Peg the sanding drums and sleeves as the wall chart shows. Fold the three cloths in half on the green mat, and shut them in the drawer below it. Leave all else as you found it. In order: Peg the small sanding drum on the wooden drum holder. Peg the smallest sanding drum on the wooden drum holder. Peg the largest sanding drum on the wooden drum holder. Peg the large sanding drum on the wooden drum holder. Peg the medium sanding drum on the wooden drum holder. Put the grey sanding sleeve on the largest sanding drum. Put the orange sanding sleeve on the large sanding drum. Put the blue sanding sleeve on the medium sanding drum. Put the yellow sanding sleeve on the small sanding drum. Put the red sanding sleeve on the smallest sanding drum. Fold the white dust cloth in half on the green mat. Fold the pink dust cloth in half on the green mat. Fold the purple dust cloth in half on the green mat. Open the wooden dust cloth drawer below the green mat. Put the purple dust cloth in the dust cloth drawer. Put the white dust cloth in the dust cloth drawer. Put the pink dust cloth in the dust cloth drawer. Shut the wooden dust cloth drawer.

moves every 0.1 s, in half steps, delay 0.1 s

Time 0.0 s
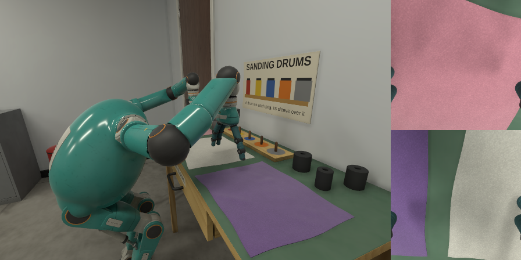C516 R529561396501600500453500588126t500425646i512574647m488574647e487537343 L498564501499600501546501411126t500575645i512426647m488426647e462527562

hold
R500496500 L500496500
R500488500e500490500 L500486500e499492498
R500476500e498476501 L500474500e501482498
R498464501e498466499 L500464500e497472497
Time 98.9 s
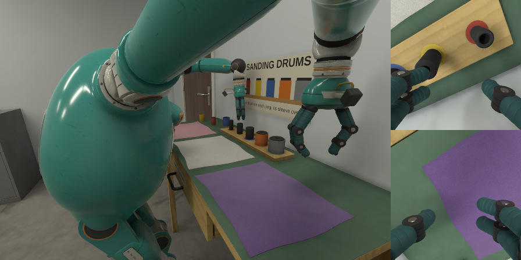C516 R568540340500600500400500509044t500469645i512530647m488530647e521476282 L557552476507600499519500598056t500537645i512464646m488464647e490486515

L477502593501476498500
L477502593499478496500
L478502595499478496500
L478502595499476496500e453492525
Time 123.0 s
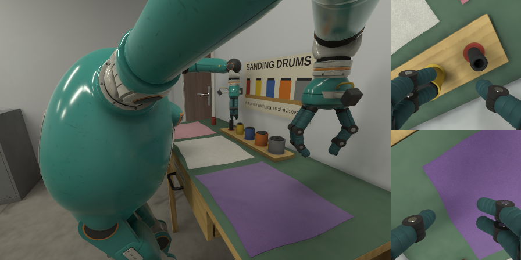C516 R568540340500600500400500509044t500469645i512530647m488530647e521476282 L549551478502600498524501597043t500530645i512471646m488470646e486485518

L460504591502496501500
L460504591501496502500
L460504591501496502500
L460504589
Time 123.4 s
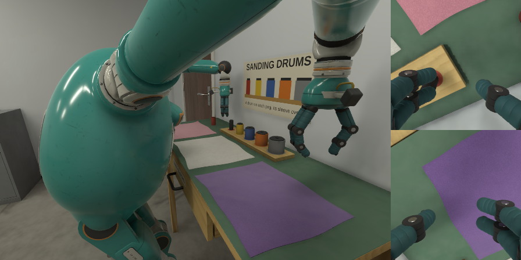C516 R568540340500600500400500509044t500469645i512530647m488530647e521476282 L540552498501600499522501598043t500530645i512471646m488470646e473485527

L460502589502496499500
L460502589
L464506588501496502500e452494513
L468524575501496502500
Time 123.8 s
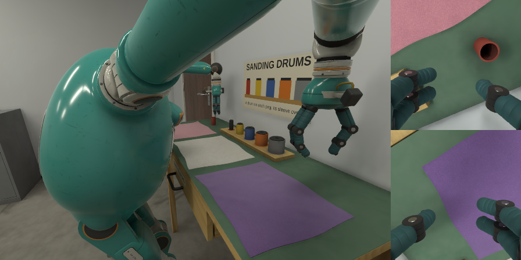C516 R568540340500600500400500509044t500469645i512530647m488530647e521476282 L532553517501600499519500598043t500530645i512471646m488470646e459485532

L477542554
L487552530
L496548509
L500538500
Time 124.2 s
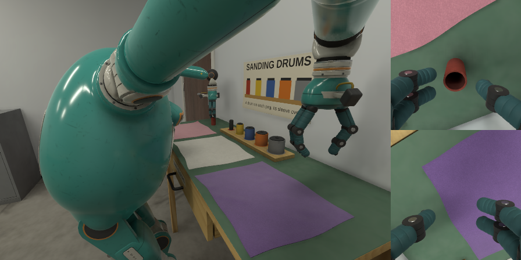C516 R568540340500600500400500509044t500469645i512530647m488530647e521476282 L527562527500600499518501598043t500530645i512471646m488470646e454486534

L502528499
L500514500
L500504500
hold
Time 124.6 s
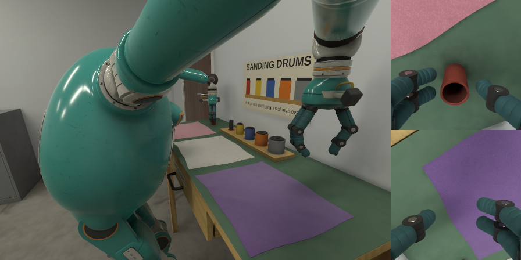C516 R568540340500600500400500509044t500469645i512530647m488530647e521476282 L527567527500600500518500598043t500530645i512471646m488470646e455489534

hold
Lt500492500i500508500m500508500
Lt500489500i500511500m500512500
Lt500488500i500511500m500512500
Lt500492500i500507500m500508500
Lt500497499i500502499m500502499
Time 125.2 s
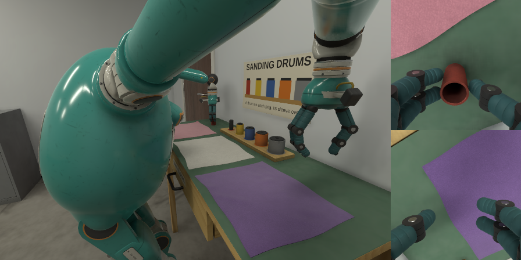C516 R568540340500600500400500509044t500469645i512530647m488530647e521476282 L527567527500600500518500598024t500521645i512480646m488480647e455489534

Lt500494497i500504498m500504498
Lt500490496i500507497m500507497
hold
Li500507498m500508498
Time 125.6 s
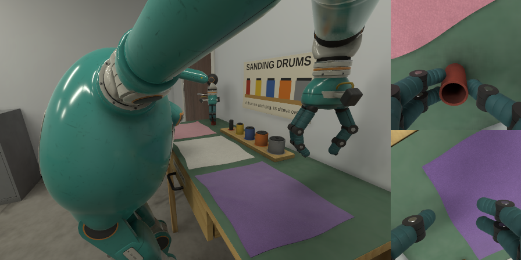C516 R568540340500600500400500509044t500469645i512530647m488530647e521476282 L527567527500600500518500598021t500519645i512482646m488481646e455489534

hold
hold
hold
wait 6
L498490501
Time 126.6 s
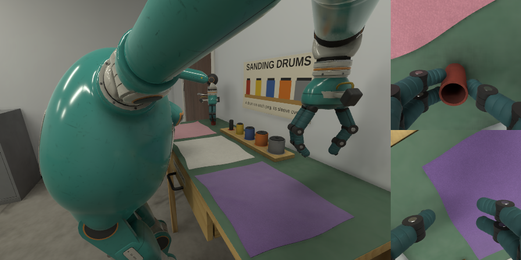C516 R568540340500600500400500509044t500469645i512530647m488530647e521476282 L527567527500600500518500598020t500519645i512482646m488481646e455489534

L498480501
L500468500
L500458500
L500444500
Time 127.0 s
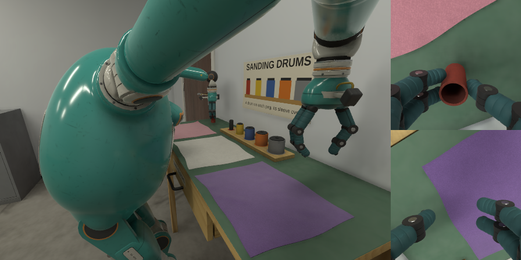C516 R568540340500600500400500509044t500469645i512530647m488530647e521476282 L527561527501600500518500598020t500519645i512482646m488481646e454487534

L501432496
L506426484
L515432469
L525458446498500501500e530484490
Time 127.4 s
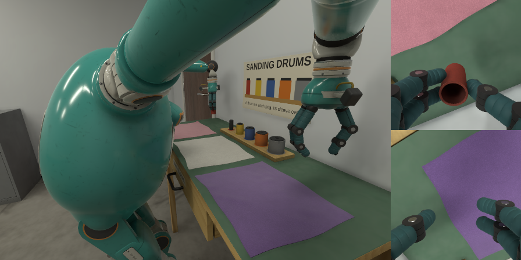C516 R568540340500600500400500509044t500469645i512530647m488530647e521476282 L528547525501600500518500598020t500519645i512482646m488481646e453483534

L533484429e540490487
L537496420e550496485
L538494419498500499500
L538502419
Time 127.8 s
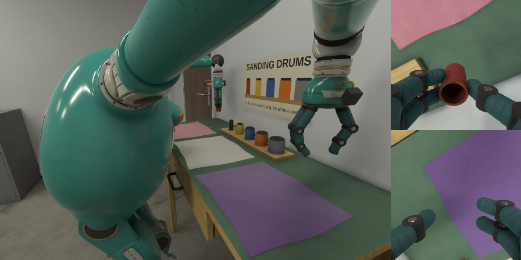C516 R568540340500600500400500509044t500469645i512530647m488530647e521476282 L535542510501600499518501598020t500519645i512482646m488481646e461480531

L539500421498500499500
L534502427
L531504432498500499500
L525508446
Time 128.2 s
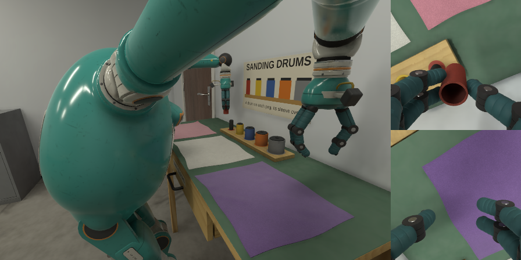C516 R568540340500600500400500509044t500469645i512530647m488530647e521476282 L543543493501600498518502598020t500519645i512482646m488481646e473481526

L520514459
L514516474
L507514481
L504508491
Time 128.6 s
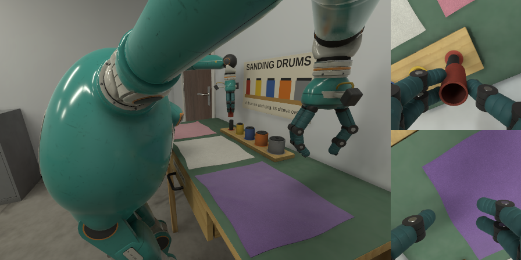C516 R568540340500600500400500509044t500469645i512530647m488530647e521476282 L547546485501600497518502598020t500519645i512482646m488481646e480483522

hold
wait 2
L500502500
L500504500
L500506500
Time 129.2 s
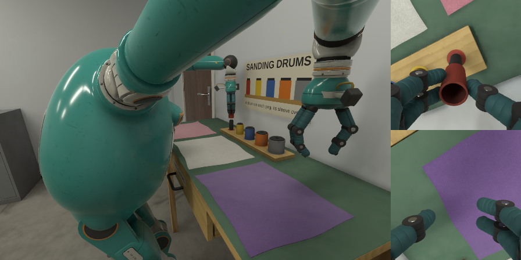C516 R568540340500600500400500509044t500469645i512530647m488530647e521476282 L547547484502600497518503598020t500519645i512482646m488481646e480483522

L500510500
L500514500
L500516500
L500518500
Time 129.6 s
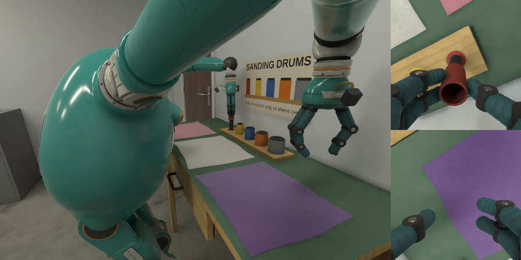C516 R568540340500600500400500509044t500469645i512530647m488530647e521476282 L547549484502600497518503598020t500519645i512482646m488481646e481484522

L500520500e505500497
L500520500e503500497
L500518500e502506499
L498522501
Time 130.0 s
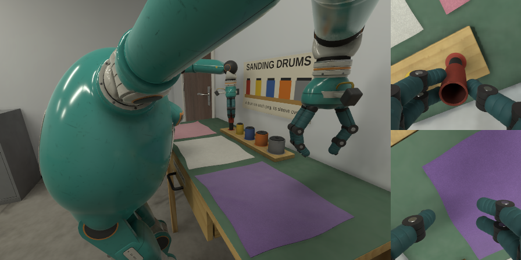C516 R568540340500600500400500509044t500469645i512530647m488530647e521476282 L547553484501600497518503598020t500519645i512482646m488481646e481485522

L500522500
L502518499
L500520500
L500520500
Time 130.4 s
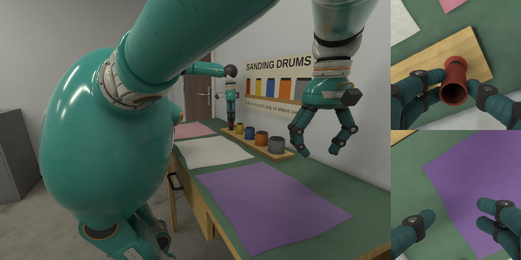C516 R568540340500600500400500509044t500469645i512530647m488530647e521476282 L547558484502600497518503598020t500519645i512482646m488481646e481487522

L500516500
L501512502
L500512500
L500510500
